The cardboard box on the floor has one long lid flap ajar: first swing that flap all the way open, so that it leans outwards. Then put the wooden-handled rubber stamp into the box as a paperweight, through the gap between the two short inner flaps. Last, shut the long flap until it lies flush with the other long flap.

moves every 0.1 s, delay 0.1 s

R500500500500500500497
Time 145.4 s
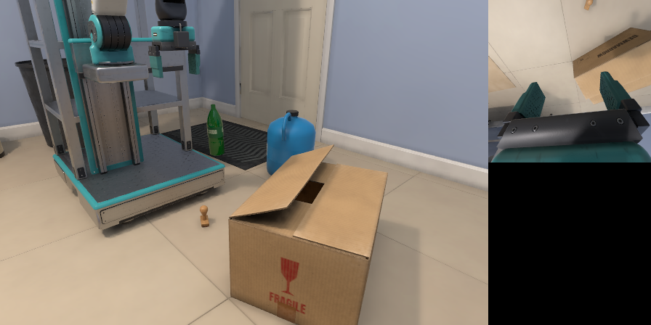C524 R455529454500600500577500564094e418423494

R501508507500499500500
R502520518500498500495
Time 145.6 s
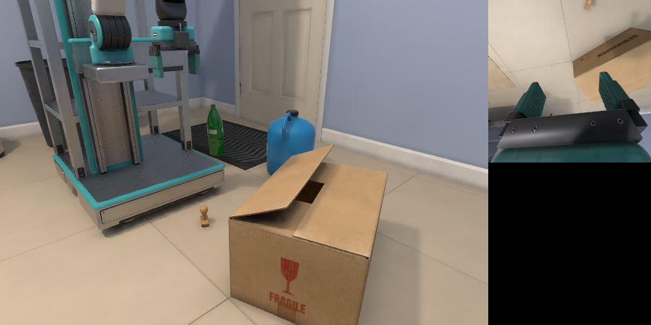C524 R455530455500600500577500564091e418423494

R503530527500497500500
R504536533500497500495
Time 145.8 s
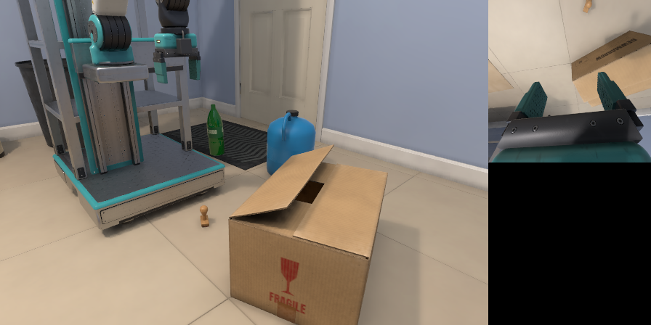C524 R456535459500600500576500565087e420424494

R505538535500497500500
R504539536500496500496
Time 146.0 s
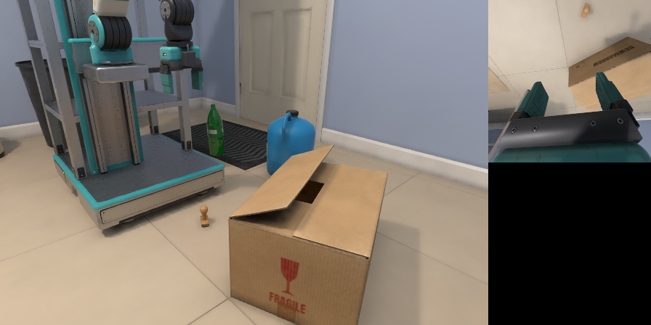C524 R457543467500600500574500567082e424426493

R504540536500496500500
R504539536500496500495
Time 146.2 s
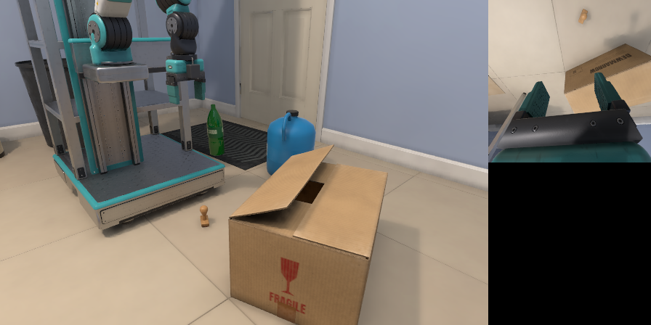C524 R458552474500600500572500569078e431429493

R505538536500496500500
R504539536500496499496
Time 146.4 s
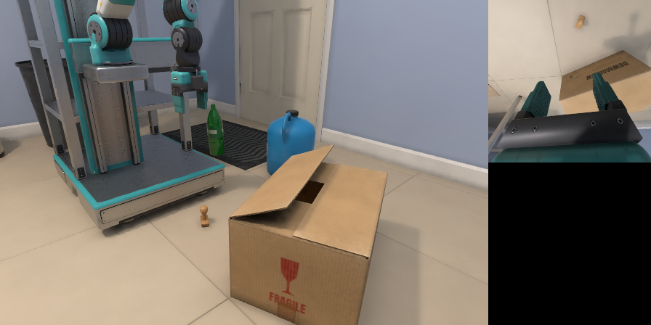C524 R459560482499600500570501571073e439434493

R504539535501497499500
R504538535501497500500
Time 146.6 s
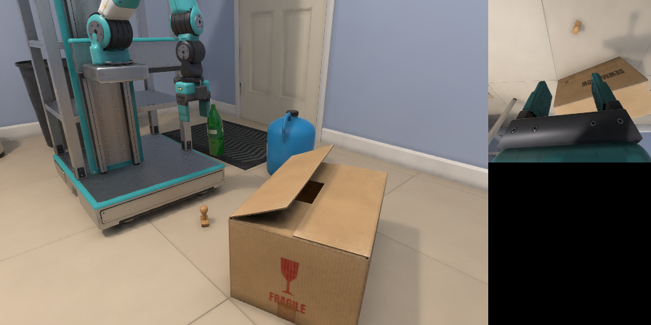C524 R460569489500600500568500573069e447440495

R504533531500497500500
R503524523500497500500
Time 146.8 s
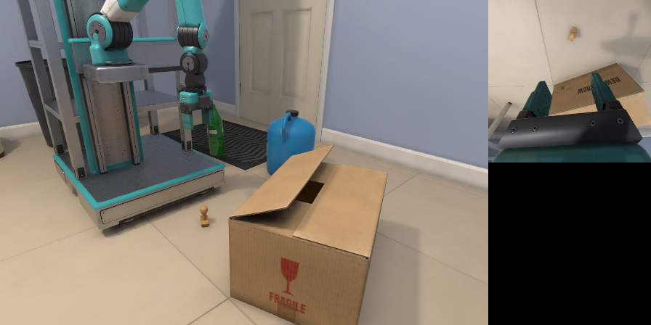C524 R461577497500600500567500575069e455447497

R502514513
R501506505500499500497
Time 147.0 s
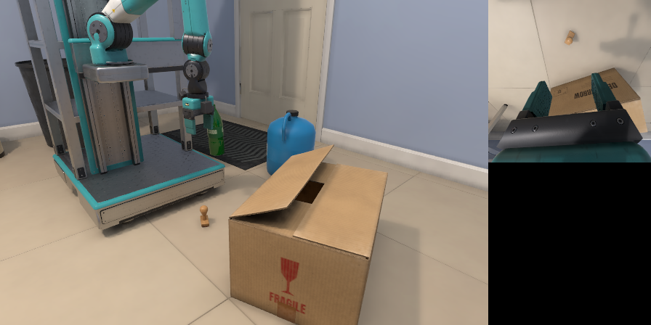C524 R462581501500600500565500576069e461453501

hold
hold
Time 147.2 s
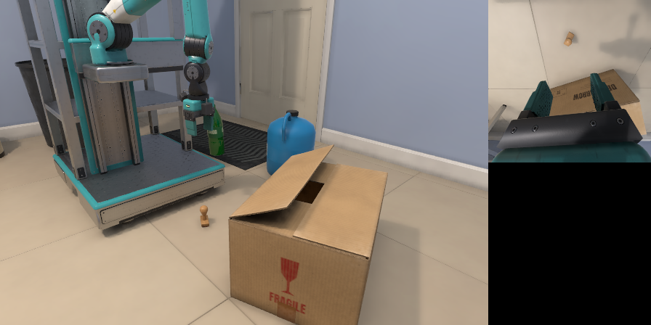C524 R462582502499600500565500576066e462454502

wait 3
R500502500
R500507500e500507499
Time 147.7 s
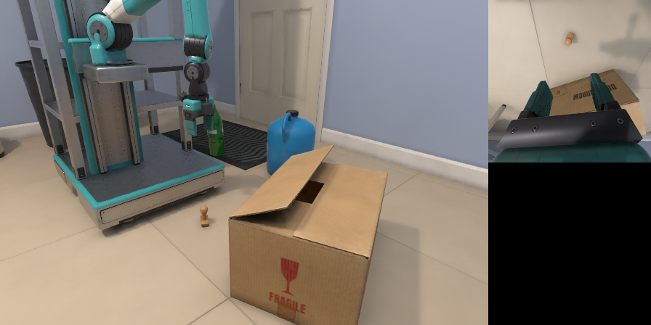C524 R462582502500600500565500576066e462454502

R500512500e499512500
R500517500e498517500
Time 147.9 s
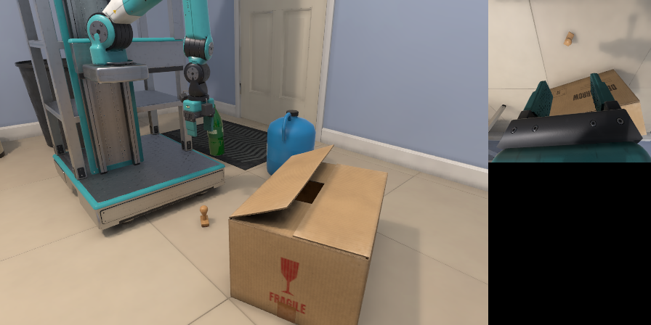C524 R462583502500600500565500576066e463455502

R500520500e499520500
R500524500e501524499
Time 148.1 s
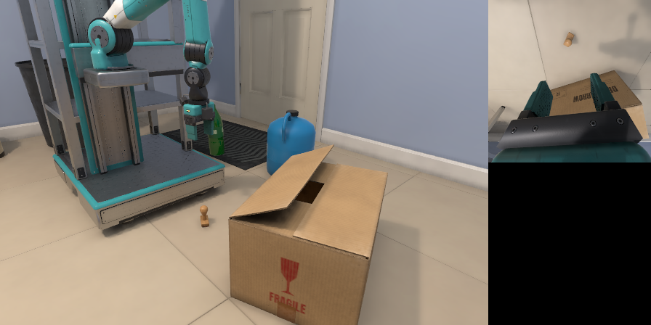C524 R462587502500600500565500576066e462459502

R500528500e504528498
R500525500e503526499
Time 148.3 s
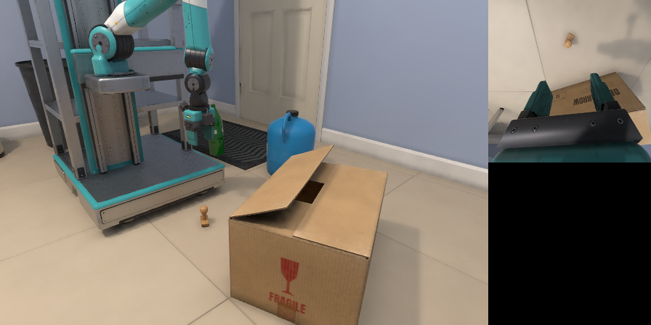C524 R462592502500600500565500576066e463464502

R499522500e501522499
R500519500e499519500
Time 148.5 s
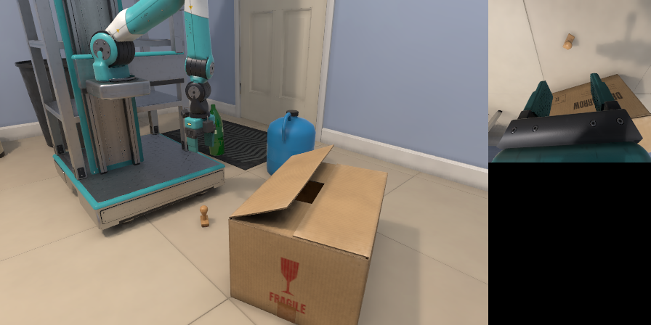C524 R462598502500600500565500576066e463470501

R500520500e499520500
R500521500e499521500
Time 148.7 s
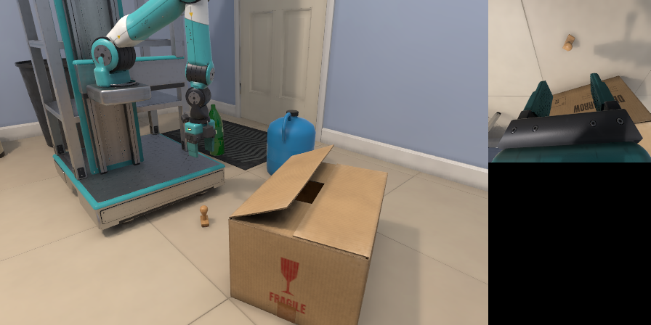C524 R462602502500600500565500576066e463474501

R500522500e500522500
R500522500e500522499
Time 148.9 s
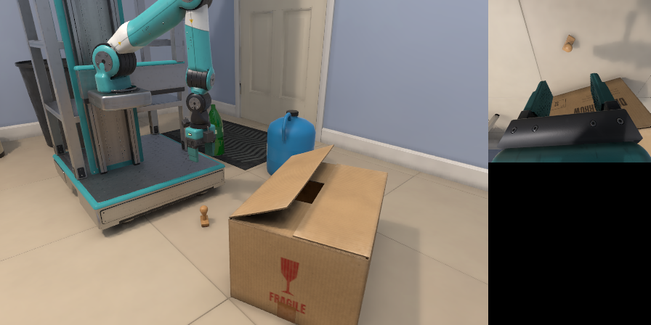C524 R462607502500600500565500576066e463479502

R500520500e500520500
R500519500e499519500
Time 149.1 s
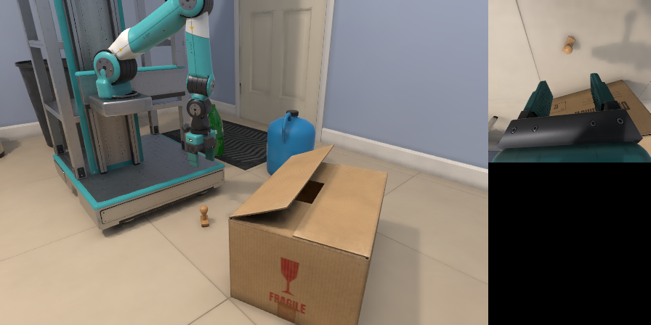C524 R462612502500600500565500576066e463484501

R500520500e500520500
R500521500e500521499
